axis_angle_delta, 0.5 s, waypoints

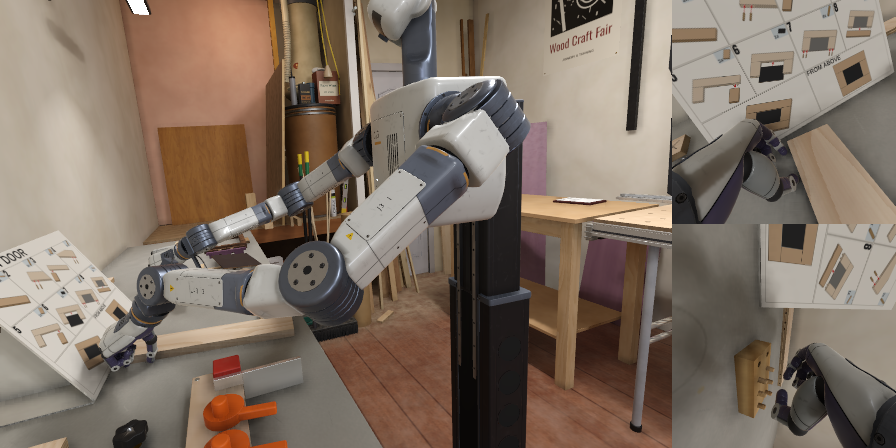R 717 -479 69, 25 -78 -57, 95 31 0, 7, tips 18 31 106, 18 62 107, 6 43 74, -10 40 66, -21 39 59. L 688 -55 15, -2 -34 -94, -100 6 0, 18, tips 15 -24 124, 15 -70 125, 6 -43 74, -10 -40 66, -22 -39 59. Base. Camera 428 682 386, -24 -95 -18, -96 26 -8

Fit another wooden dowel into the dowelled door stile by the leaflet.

right position: 0.0 -0.1 -2.2; rotation: 0.76 0.65 -0.01 0.5; gripper: 0.7; thumb: 0.0 0.0 0.0; index: 0.0 0.0 0.0; middle: 0.0 0.0 0.1; ring: 0.0 0.0 0.1; little: 0.0 0.0 0.0
left position: 0.0 0.0 -0.1; gripper: 1.9; thumb: 0.0 0.0 0.0; index: 0.0 0.0 0.0; middle: 0.0 0.0 0.0; ring: 0.0 0.0 -0.1; little: 0.0 0.0 0.0
base: 0.0 0.0 0.0
